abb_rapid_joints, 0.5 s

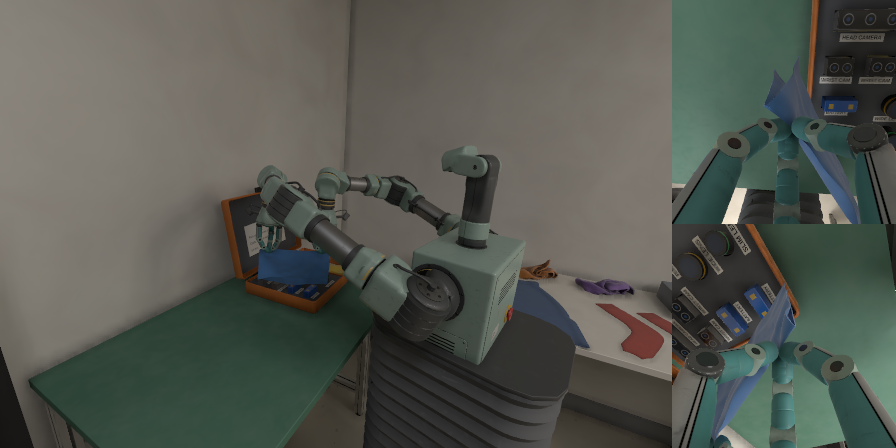R joints 110 13 -90 84 -110 113 80, 511 -8 232, 5 6 -100, -71 71 1, 0, tips 0 -14 145, 6 1 147, -4 1 147. L joints 115 9 -116 49 -97 110 -46, 638 120 234, 5 5 -100, 71 -70 0, 2, tips 0 16 144, 4 1 147, -6 1 147. Torso joints 329. Base. Camera -175 720 622, 62 -73 -28, -75 -66 4
T_ROB_R: MoveAbsJ [110.3,12.9,-90.0,83.5,-109.8,113.4,79.5], vmax, fine, tool0;
T_ROB_R: g_MoveTo 0.4;
T_ROB_R: Set_thumb [0.0,-14.4,144.8];
T_ROB_R: Set_index [5.9,0.7,147.1];
T_ROB_R: Set_middle [-4.2,0.9,146.6];
T_ROB_L: MoveAbsJ [115.4,9.2,-115.8,48.8,-97.3,110.3,-46.2], vmax, fine, tool0;
T_ROB_L: g_MoveTo 1.7;
T_ROB_L: Set_thumb [0.0,16.2,144.3];
T_ROB_L: Set_index [4.4,1.1,146.8];
T_ROB_L: Set_middle [-5.7,1.1,146.8];
Set_torso [329.0];
Set_base [0.0,0.0,0.0];

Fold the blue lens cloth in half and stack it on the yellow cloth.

T_ROB_R: MoveAbsJ [110.3,13.6,-90.1,83.7,-109.9,113.2,78.9], vmax, fine, tool0;
T_ROB_R: g_MoveTo 10.1;
T_ROB_R: Set_thumb [0.0,-3.3,139.5];
T_ROB_R: Set_index [-15.4,-9.1,132.3];
T_ROB_R: Set_middle [15.9,-8.9,132.2];
T_ROB_L: MoveAbsJ [115.2,8.0,-116.0,47.4,-97.4,110.7,-46.7], vmax, fine, tool0;
T_ROB_L: g_MoveTo 14.3;
T_ROB_L: Set_thumb [0.0,6.5,139.4];
T_ROB_L: Set_index [-16.9,10.1,131.2];
T_ROB_L: Set_middle [16.3,9.5,132.0];
Set_base [31.4,-45.4,-8.4];
